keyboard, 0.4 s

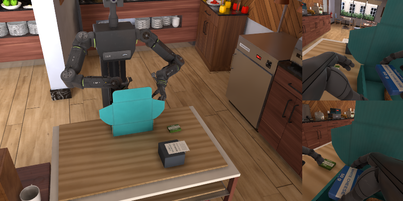R -47 924 1306, 55 81 19, 41 -7 -91, 71, tips 12 -4 105, 20 80 106, 5 80 105, -8 36 47, -18 35 42. L 37 929 1355, -60 65 -47, -61 1 80, 70, tips 13 2 105, 20 -80 106, 6 -80 106, -8 -34 55, -18 -33 50. Base. Camera 1073, 1 56 83, 100 -2 0

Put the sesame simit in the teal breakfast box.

R> d3 w1 x15 L> d107 f36 s49 k1 e12 l3
